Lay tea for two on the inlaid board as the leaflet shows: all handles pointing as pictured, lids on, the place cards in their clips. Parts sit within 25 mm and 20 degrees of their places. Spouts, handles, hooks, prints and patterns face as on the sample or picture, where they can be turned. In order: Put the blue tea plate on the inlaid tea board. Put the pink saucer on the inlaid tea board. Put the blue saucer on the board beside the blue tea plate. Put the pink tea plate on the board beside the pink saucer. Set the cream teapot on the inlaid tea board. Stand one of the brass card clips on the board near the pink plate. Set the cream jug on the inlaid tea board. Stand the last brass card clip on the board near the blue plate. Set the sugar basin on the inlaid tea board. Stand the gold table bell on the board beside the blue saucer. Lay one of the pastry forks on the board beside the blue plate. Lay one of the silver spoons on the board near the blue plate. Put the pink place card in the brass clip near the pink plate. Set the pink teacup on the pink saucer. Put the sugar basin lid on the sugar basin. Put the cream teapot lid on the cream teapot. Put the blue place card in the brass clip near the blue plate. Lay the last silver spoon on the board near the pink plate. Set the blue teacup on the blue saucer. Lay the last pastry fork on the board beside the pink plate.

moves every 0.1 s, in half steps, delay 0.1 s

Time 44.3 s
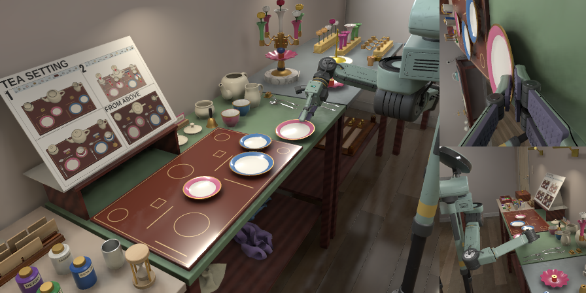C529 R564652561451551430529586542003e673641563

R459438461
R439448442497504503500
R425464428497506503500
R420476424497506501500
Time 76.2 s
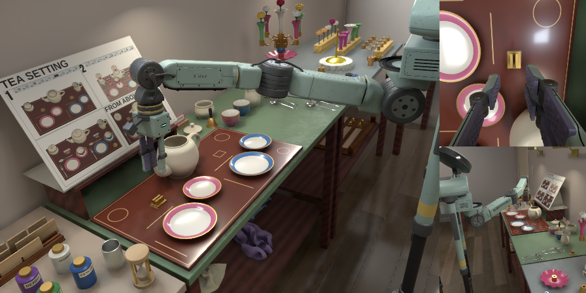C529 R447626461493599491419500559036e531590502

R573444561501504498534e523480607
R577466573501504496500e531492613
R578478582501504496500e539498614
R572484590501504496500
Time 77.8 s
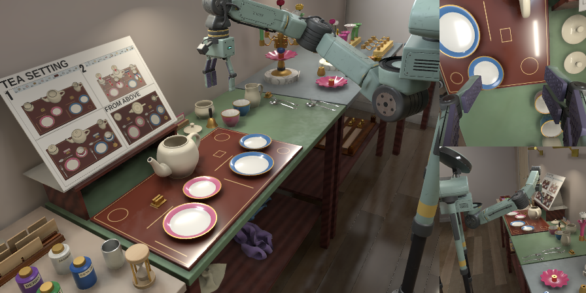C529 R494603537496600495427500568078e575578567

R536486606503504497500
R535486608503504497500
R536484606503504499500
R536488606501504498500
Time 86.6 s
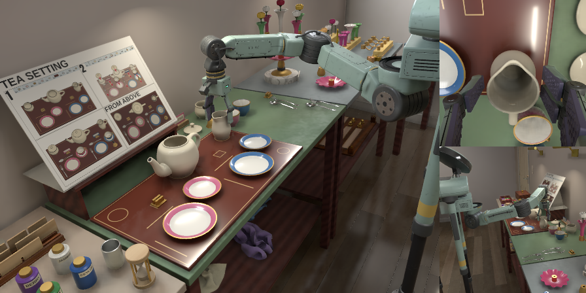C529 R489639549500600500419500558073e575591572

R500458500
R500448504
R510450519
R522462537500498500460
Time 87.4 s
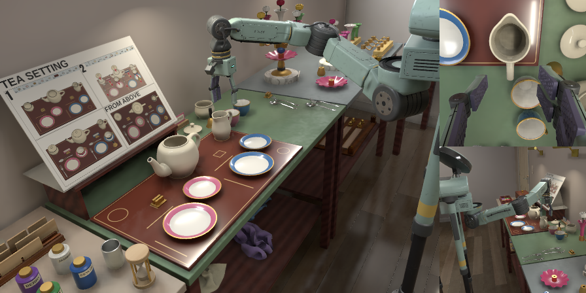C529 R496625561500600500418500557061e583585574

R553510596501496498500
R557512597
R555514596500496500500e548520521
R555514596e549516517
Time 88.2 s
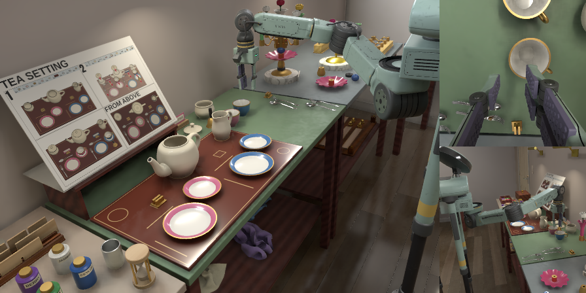C529 R519630602500600500416500554033e604588582

R553520596
R553522596503498499500
R553526596503496499500
R552528593502496501500
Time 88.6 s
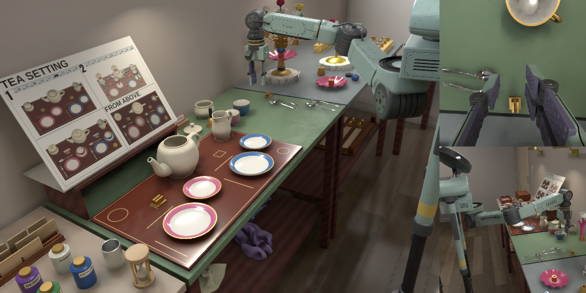C529 R530634622500600499415500552033e609591583

R547532583
R538534568
R524530544
R510524519
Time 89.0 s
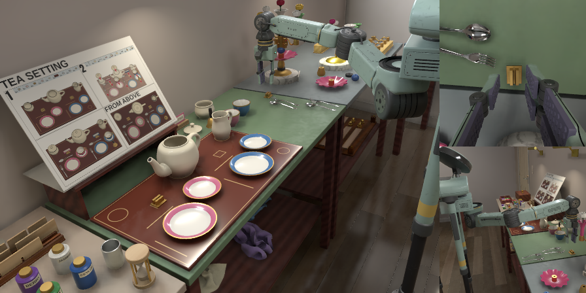C529 R540641640500600500414500550033e609595584

R503514508
hold
R500500500
hold
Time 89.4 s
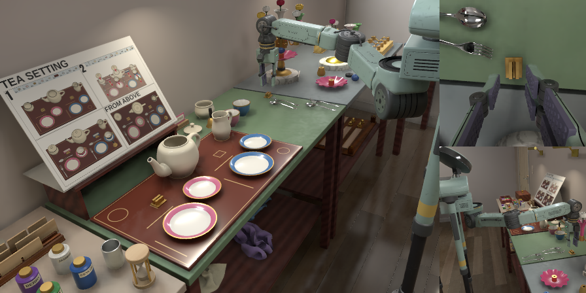C529 R542644643500600500414500550033e609597585

R500502500
R498506499500498500500
R498516499
R498530499
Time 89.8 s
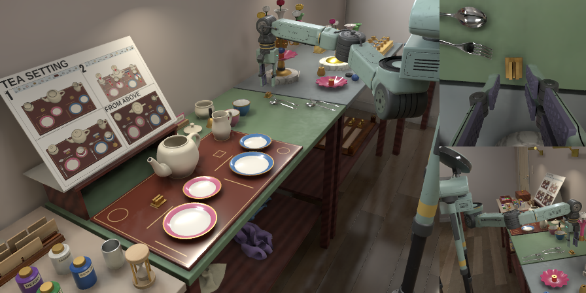C529 R541645643500600500413500550033e610597585

R499540502
R500540500500498500500
R498534499
R498524499
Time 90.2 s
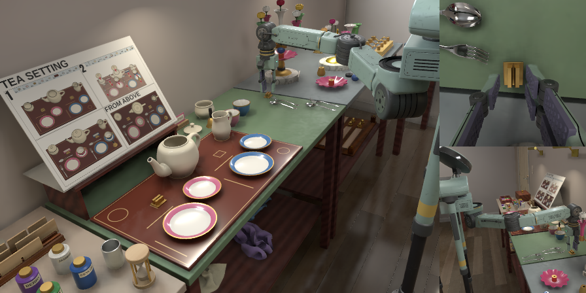C529 R541652643500600500413500549033e610600585

R500518500
R500510500
hold
hold
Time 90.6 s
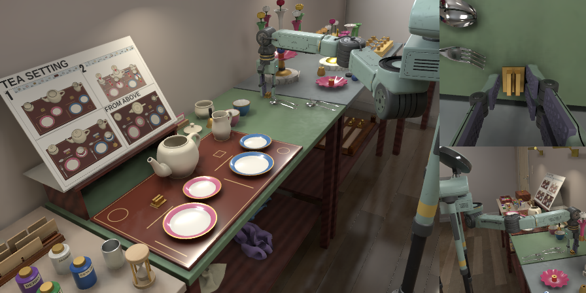C529 R541656643500600500413500549033e611602586

R500500500500500500475
hold
hold
hold
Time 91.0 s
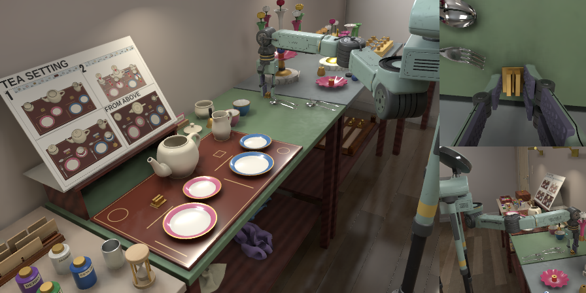C529 R541656643500600500413500549024e611602586

hold
hold
hold
hold
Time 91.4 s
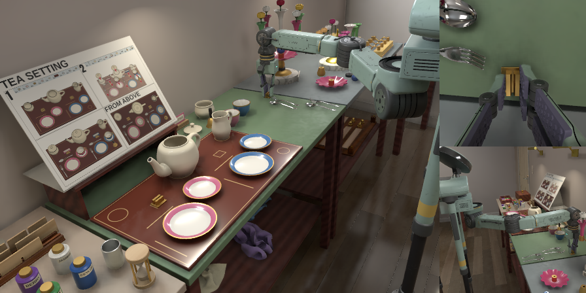C529 R541656643500600500413500549016e611602586

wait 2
R500488500
R501476498
R496456488
R492446471
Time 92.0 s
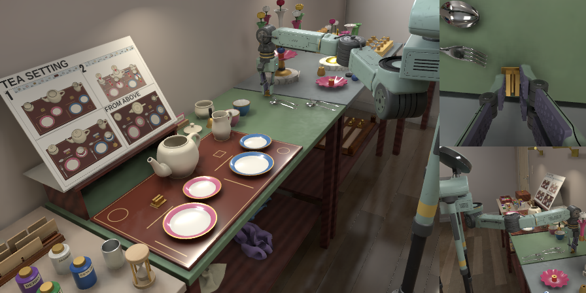C529 R541653642500600500413500549016e611601585

R484444442500502500500
R479454417
R476464401498502499500
R474474396
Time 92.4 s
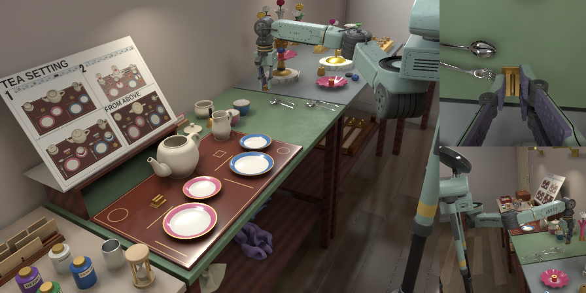C529 R537642629500600501413499550016e615595585

R473484393498502499500
R471490392498504499500
R470492390
R472494390
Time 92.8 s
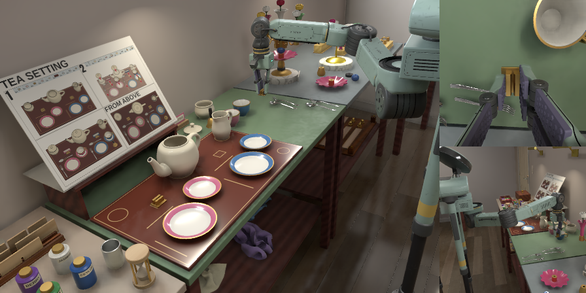C529 R532639607500600501414500551016e618592584

R472498390497502501500
R469500391
R469500391498502499500
R469498391498502499500
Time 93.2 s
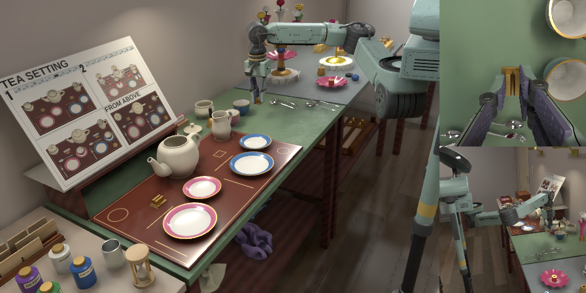C529 R526639584500600501415500552016e616590584

R468498393500504500500
R466500394
R462500393
R461500395498502499500
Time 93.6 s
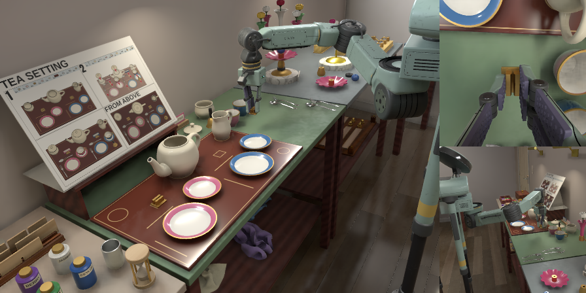C529 R519639561500600501416500554016e607587582

R458500398
R453500400499502502500
R446500406499502502500
R440498412500504500500
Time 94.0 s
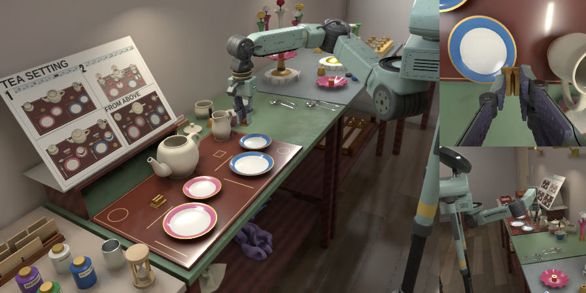C529 R509639539500600501417500555016e592585578

R425502422
R417506433499502502500
R422518446
R439530459
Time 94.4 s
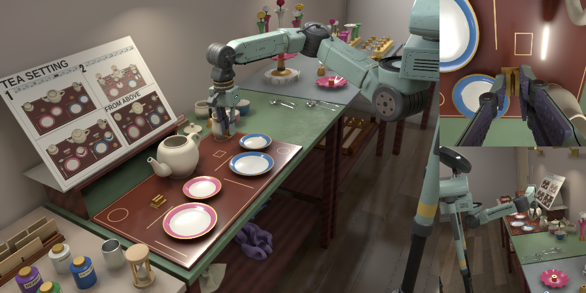C529 R493639524501600501418500557016e573584569

R462534477
R484528492
R497516501
hold
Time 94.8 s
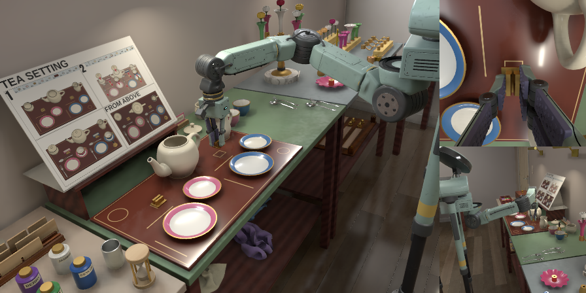C529 R486646519500600501418500557016e564587564

hold
hold
R500506500
R500516500
R499524502
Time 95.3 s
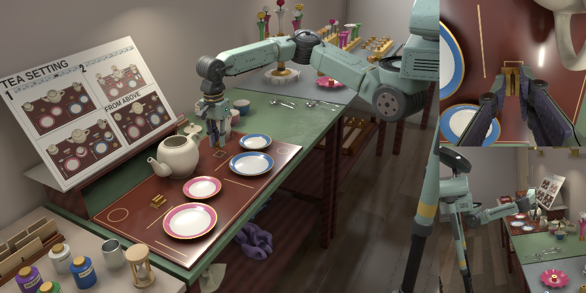C529 R486647519500600500418500557016e565588564

R499528502
R500524500
R500518500
R500510500
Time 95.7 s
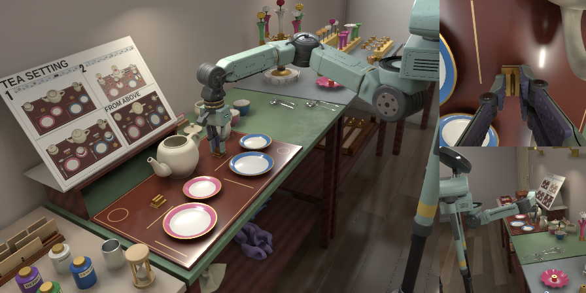C529 R486653519500600500418500557016e564590565

R500504500500500500512
hold
hold
hold
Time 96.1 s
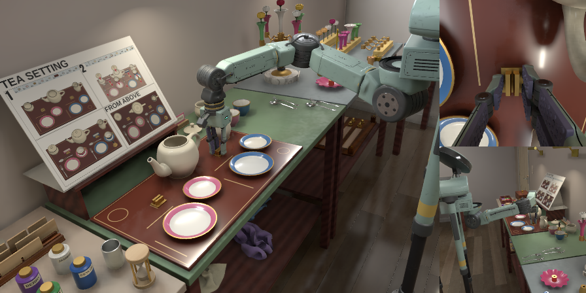C529 R486653519500600500418500557027e564591565

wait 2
R500488500
R500474500
R500450500497502501500
R500430504495504502500
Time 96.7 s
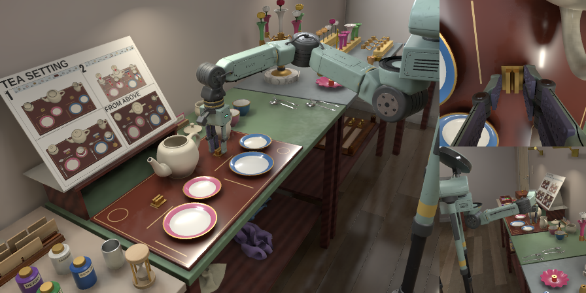C529 R486651519500600501418500557028e564590565

R499406513493510506500
R498396521488514508540
R498396538486516509540
R496408559485516511540
